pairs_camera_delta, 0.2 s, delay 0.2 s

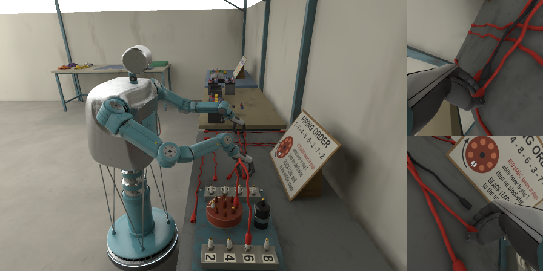R 205 196 1242, 2 93 37, 100 -1 -3, 19, tips 15 30 125, 21 66 126, 4 62 126. L 246 -21 1720, 6 78 63, -99 -3 14, 17, tips 15 -31 124, 21 -64 126, 5 -61 125. Base. Camera 699, -2 -91 -41

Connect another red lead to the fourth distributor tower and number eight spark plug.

R: position x=-1 y=+2 z=+1 rotation rx=-0.1 ry=-0.2 rz=+0.3 grip=-18 thumb thumb_x=+0 thumb_y=+0 thumb_z=-1 index index_x=+0 index_y=-11 index_z=-1 middle middle_x=+0 middle_y=-2 middle_z=-1 | L: position x=-1 y=+2 z=+1 rotation rx=+0.1 ry=-0.2 rz=+0.3 grip=-16 thumb thumb_x=+1 thumb_y=-14 thumb_z=-4 index index_x=+0 index_y=+10 index_z=-3 middle middle_x=+0 middle_y=+5 middle_z=-2 | base forward=+0 left=+0 turn_left=+0.0
